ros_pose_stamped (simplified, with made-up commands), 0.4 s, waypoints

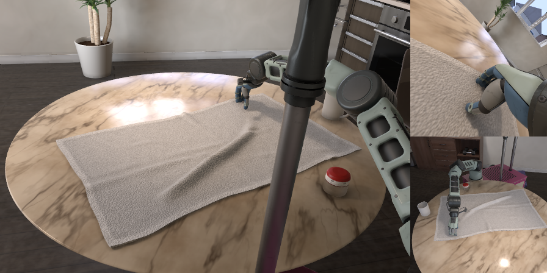R 877 638 754, 1 0 -100, 62 79 0, 48, tips 12 9 104, 17 69 105, 4 69 105, -10 70 102, -23 72 92. Camera -310 122 1337, 75 43 -50, 52 -85 5
pose: {position: {x: 0.8766, y: 0.6376, z: 0.7539}, orientation: {x: 0.325, y: 0.946, z: 0.000, w: 0.004}}
gripper: {position: 0.0477}
thumb: {thumb_x: 0.0117, thumb_y: 0.0086, thumb_z: 0.1043}
index: {index_x: 0.0171, index_y: 0.0687, index_z: 0.1051}
middle: {middle_x: 0.0038, middle_y: 0.0690, middle_z: 0.1048}
ring: {ring_x: -0.0105, ring_y: 0.0696, ring_z: 0.1019}
little: {little_x: -0.0233, little_y: 0.0718, little_z: 0.0921}

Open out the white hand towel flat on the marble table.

pose: {position: {x: 0.8628, y: 0.6458, z: 0.7847}, orientation: {x: 0.319, y: 0.948, z: 0.003, w: 0.002}}
gripper: {position: 0.0371}
thumb: {thumb_x: 0.0129, thumb_y: 0.0152, thumb_z: 0.1043}
index: {index_x: 0.0181, index_y: 0.0648, index_z: 0.1051}
middle: {middle_x: 0.0029, middle_y: 0.0653, middle_z: 0.1052}
ring: {ring_x: -0.0105, ring_y: 0.0652, ring_z: 0.1019}
little: {little_x: -0.0233, little_y: 0.0683, little_z: 0.0921}
